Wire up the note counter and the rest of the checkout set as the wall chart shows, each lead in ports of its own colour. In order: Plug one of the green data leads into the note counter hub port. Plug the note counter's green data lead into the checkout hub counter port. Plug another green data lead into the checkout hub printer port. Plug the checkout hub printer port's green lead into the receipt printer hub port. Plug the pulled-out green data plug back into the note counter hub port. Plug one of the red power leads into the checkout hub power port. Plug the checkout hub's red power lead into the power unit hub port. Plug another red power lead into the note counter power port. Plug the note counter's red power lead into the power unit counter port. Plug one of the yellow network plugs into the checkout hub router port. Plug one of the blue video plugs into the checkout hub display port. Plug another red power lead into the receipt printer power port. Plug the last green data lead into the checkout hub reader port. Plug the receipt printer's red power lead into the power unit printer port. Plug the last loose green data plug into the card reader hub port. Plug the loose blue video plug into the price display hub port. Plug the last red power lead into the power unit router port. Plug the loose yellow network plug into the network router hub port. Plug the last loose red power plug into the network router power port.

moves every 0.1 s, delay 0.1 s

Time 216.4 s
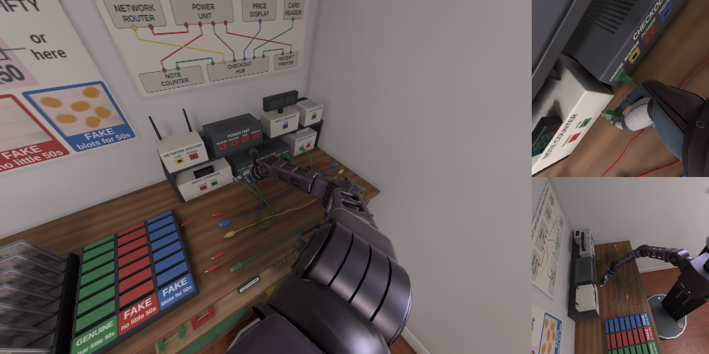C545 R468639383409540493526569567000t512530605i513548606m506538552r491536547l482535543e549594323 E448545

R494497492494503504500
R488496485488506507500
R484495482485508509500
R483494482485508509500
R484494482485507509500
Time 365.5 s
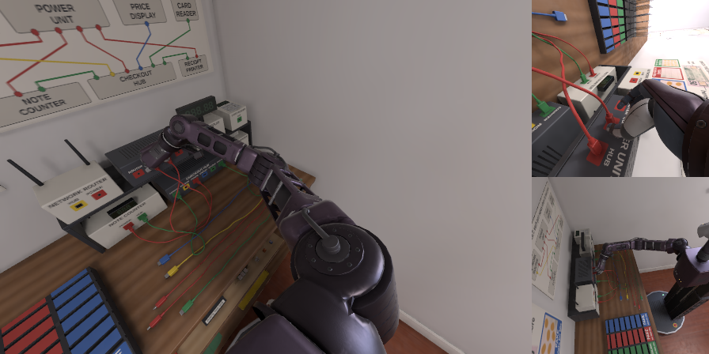C545 R410597359448573545437503422017t513518604i513560605m505536559r492534552l482533547e504581334 E448545

R540488493497514510500t500502500m500500502r500500502l500500501
R543495496497515511500m500501502l500500501
R545501500498515510500
R546505502499515509500r500500502l500500501
R548508504500516506500l501500501
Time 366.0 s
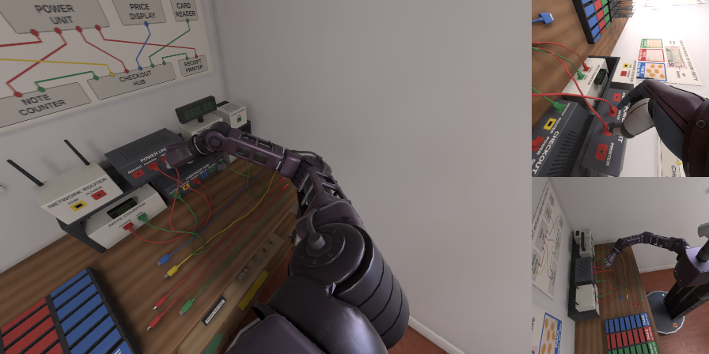C545 R433595359450565557419488443015t513520604i513559605m505537562r492534554l481533548e535584333 E448545

R549509505502517503500l501500501
R546509505503516502500r500500501l500500501
R542508504503514501500l500500501
R535507503502511501500
R526505502501508501500
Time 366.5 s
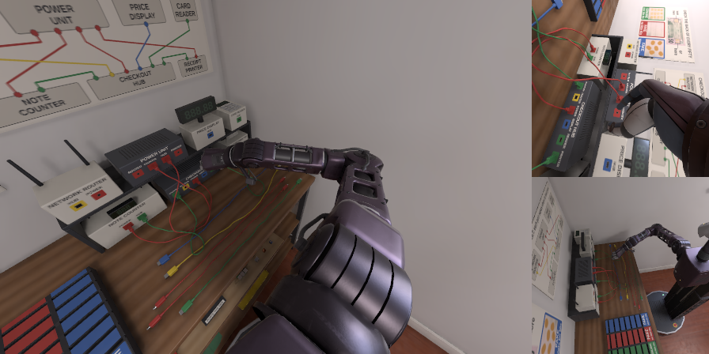C545 R456599362463560571408485465015t513520604i513559605m505537562r492534555l482533550e558574327 E448545

R514503501501505500500
hold
R500501500
hold
hold
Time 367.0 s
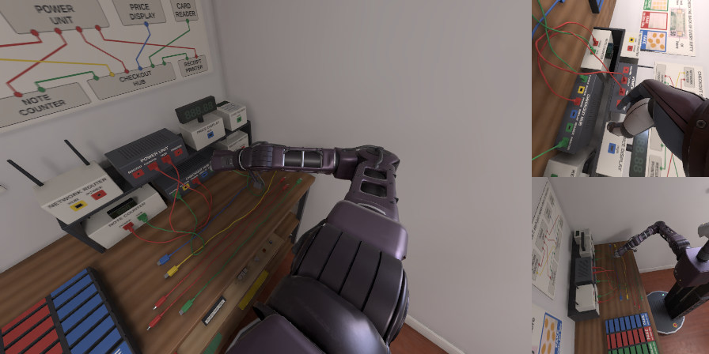C545 R460600362467559573406486469015t513520604i513559605m505537562r492534555l482533550e561572326 E448545

hold
hold
hold
R498500499
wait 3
B500497502
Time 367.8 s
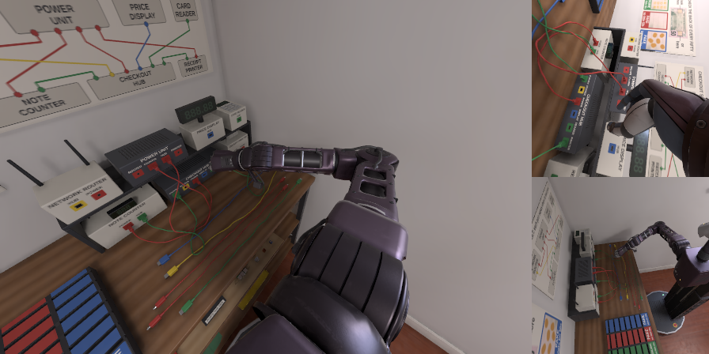C545 R460600362467560573406486469015t513520604i513559605m505537562r492534555l482533550e561572326 E448545

B499488508
B498475517
B497464525
B496455530
B496451532
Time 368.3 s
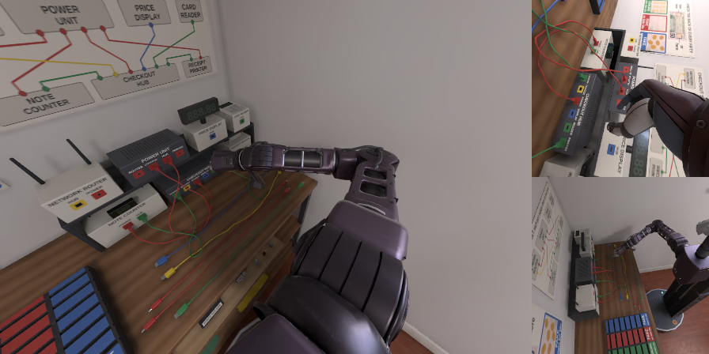C545 R460600363467560573406486469015t513520604i513559605m505537562r492534555l482533550e562572329 E448545

B496451533
B497455531
B497462526
B498472519
B499485510
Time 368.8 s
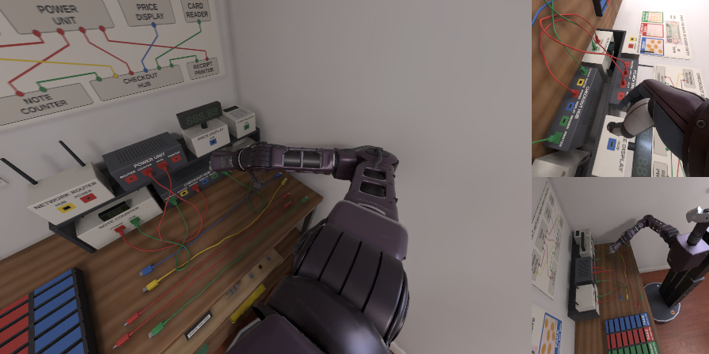C545 R460600362466560573406485469015t513520604i513559605m505537562r492534555l482533550e560572326 E448545

hold
hold
hold
hold
hold
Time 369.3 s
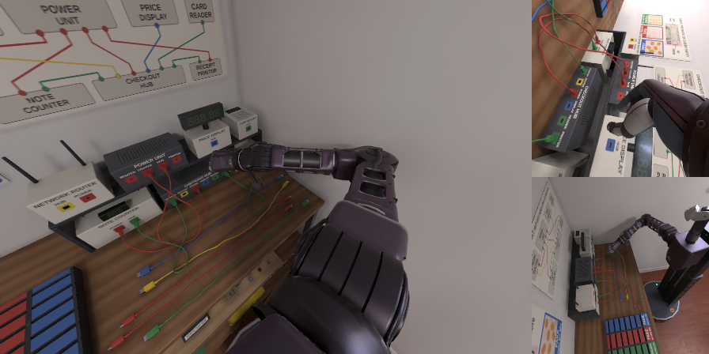C545 R460600362467559573406486469015t513520604i513559605m505537562r492534555l482533550e561572326 E448545

hold
hold
R500500499500501500500
R509504504499505499500
R520509509497509498500
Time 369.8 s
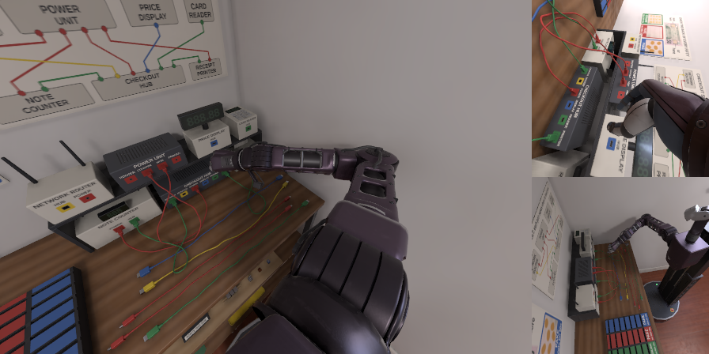C545 R460600363467560573406486470015t513520604i513559605m505537562r492534555l482533550e562572325 E448545

R530513513496514497500
R535515515495517497500
R538516517495519497500
R539516518495520497500
R540517518495520496500
